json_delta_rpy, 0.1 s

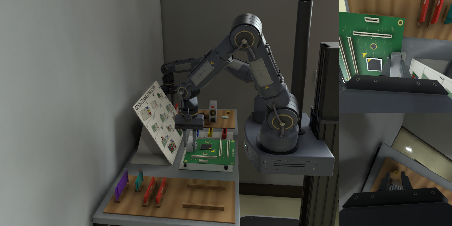R 607 -506 46, 0 1 -100, -84 -55 0, 29. L 401 189 118, 1 1 -100, 100 -2 1, 24. Base. Camera 257 1326 679, 18 -92 -35, -98 -17 -5

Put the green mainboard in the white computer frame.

{"left": {"position": {"x": -1.0, "y": -17.7, "z": 0.6}, "grip": 0.00}}
